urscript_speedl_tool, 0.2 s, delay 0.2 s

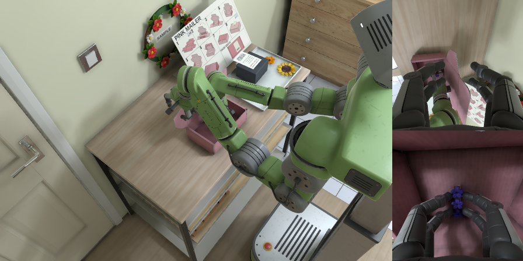R -7 1235 916, -5 100 4, -65 0 -76, 19, tips 19 -18 146, 18 18 146, -18 17 146, -18 -18 146. L -137 983 790, -26 91 33, -71 -41 58, 48, tips 19 32 147, 18 -32 147, -18 -32 146, -18 32 147. Base. Camera 1265, -6 82 57, 100 8 0

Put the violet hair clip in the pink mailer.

speedl(in_tool([0.000, 0.000, 0.000, 0.00, 0.00, 0.00]), a=5) # right
rq_move(246) # right
set_thumb([0.000, 0.000, 0.000]) # right
set_index([0.000, 0.000, 0.000]) # right
set_middle([0.000, 0.000, 0.000]) # right
set_ring([0.000, 0.000, 0.000]) # right
speedl(in_tool([0.000, 0.000, 0.000, 0.00, 0.00, 0.00]), a=5) # left
rq_move(158) # left
set_thumb([0.000, 0.000, 0.000]) # left
set_index([0.000, 0.000, 0.000]) # left
set_middle([0.000, 0.000, 0.000]) # left
set_ring([0.000, 0.000, 0.000]) # left
set_base([0.000, 0.000, 0.00])
